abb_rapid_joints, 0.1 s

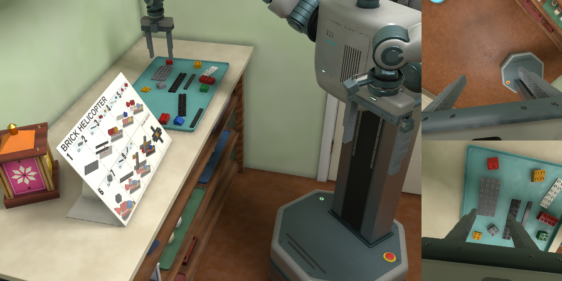R joints 136 39 131 83 19 44 62, 396 -769 908, 0 1 -100, -71 70 1, 74. L joints -6 127 20 132 125 -74 46, 380 357 1106, 0 0 -100, 0 -100 0, 128. Torso joints 663. Base. Camera 1078 884 1757, -38 -71 -60, -86 51 -5
T_ROB_R: MoveAbsJ [135.9,39.3,131.4,82.5,18.8,44.0,62.4], vmax, fine, tool0;
T_ROB_R: g_MoveTo 74.0;
T_ROB_L: MoveAbsJ [-6.2,126.6,20.3,132.3,125.4,-74.2,46.1], vmax, fine, tool0;
T_ROB_L: g_MoveTo 128.0;
Set_torso [663.0];
Set_base [0.0,0.0,0.0];

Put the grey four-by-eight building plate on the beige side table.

T_ROB_R: MoveAbsJ [133.1,44.5,133.6,77.2,16.8,43.6,58.8], vmax, fine, tool0;
T_ROB_L: MoveAbsJ [-6.3,126.7,20.3,132.2,125.3,-74.2,46.1], vmax, fine, tool0;
Set_base [0.1,0.0,0.0];
